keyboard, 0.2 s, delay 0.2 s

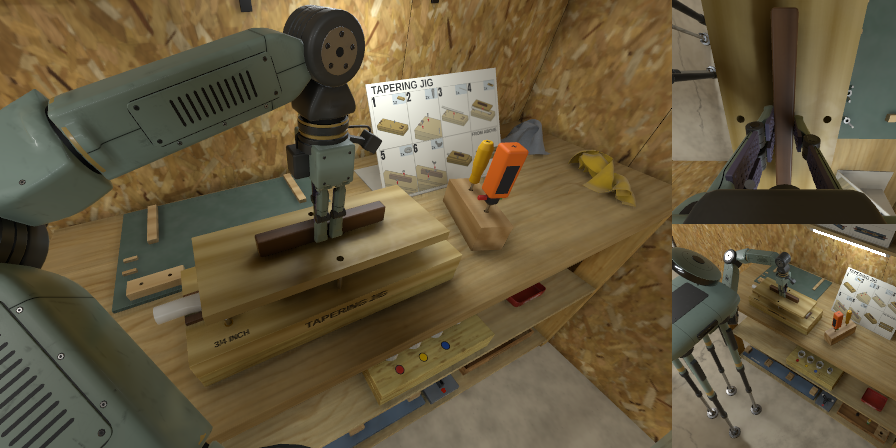R -19 306 354, -2 100 -2, -43 0 90, 22. Base. Camera 476, 0 66 75, 100 0 0

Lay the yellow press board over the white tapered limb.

> f5 x22
